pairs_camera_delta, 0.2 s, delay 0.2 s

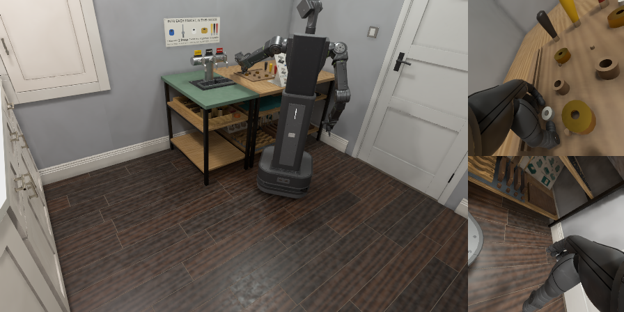R 789 -190 2263, 11 89 44, 10 -45 88, 81, tips 13 -10 103, 18 89 104, 3 90 105, -11 90 102, -24 88 86. L 100 -784 2581, -4 82 57, -49 48 -73, 19, tips 13 -18 91, 14 -62 92, 5 -37 62, -9 -34 55, -18 -33 50. Base. Camera 1515, 5 -84 -55

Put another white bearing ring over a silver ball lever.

R: position x=+0 y=+0 z=+0 rotation rx=+0.1 ry=+0.0 rz=+0.0 thumb thumb_x=+0 thumb_y=+0 thumb_z=+0 index index_x=+0 index_y=+0 index_z=+0 middle middle_x=+0 middle_y=+0 middle_z=+0 ring ring_x=+0 ring_y=+0 ring_z=+0 little little_x=+0 little_y=+0 little_z=+0 | L: position x=+0 y=+1 z=+1 grip=-9 thumb thumb_x=+1 thumb_y=-5 thumb_z=+0 index index_x=+1 index_y=+10 index_z=+0 middle middle_x=+0 middle_y=+0 middle_z=+0 ring ring_x=+0 ring_y=+0 ring_z=+0 little little_x=+0 little_y=+0 little_z=-1 | base forward=+0 left=+0 turn_left=+0.0
